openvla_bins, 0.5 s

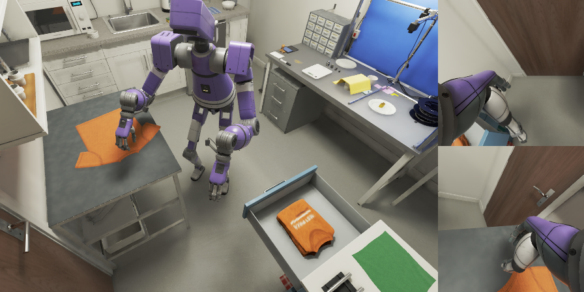R -445 -9 1111, -2 70 72, -29 68 -67, 44, tips 15 17 124, 21 76 126, 4 76 126, -13 76 122. L -13 177 971, 0 66 75, 27 -72 64, 96, tips 15 12 123, 21 -106 124, 4 -106 125, -13 -107 122. Base. Camera 973, 0 -66 -75

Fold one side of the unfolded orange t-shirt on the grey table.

128 128 128 128 128 128 115 128 128 128 128 128 128 128 128 128 128 128 128 128 128 128 128 128 128 255 128 128 128 128 128 128 128 128 128 128 128 128 90 64 85
